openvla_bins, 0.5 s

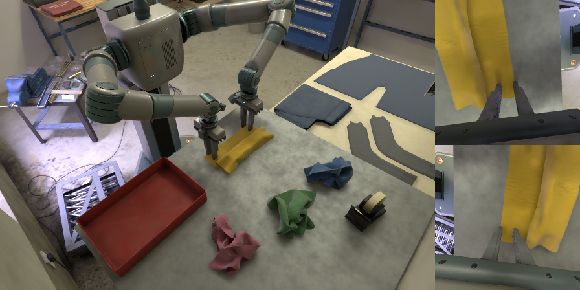R -23 37 1157, 5 68 73, 70 49 -51, 26. L 134 -85 1259, 5 68 73, -70 -50 51, 28. Base. Camera 887, -5 -68 -73

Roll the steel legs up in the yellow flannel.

128 131 131 128 128 128 52 128 130 130 128 128 128 55 128 128 128
